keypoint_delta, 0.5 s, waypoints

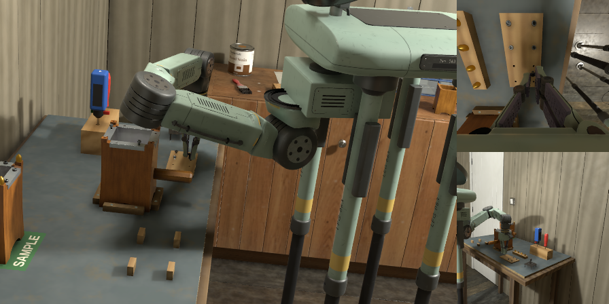R -29 741 1720, 0 100 0, 100 0 -4, 8. Base. Camera 816, 4 39 92, 99 -10 0

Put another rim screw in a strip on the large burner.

R450348392507500499492500500 B500500500
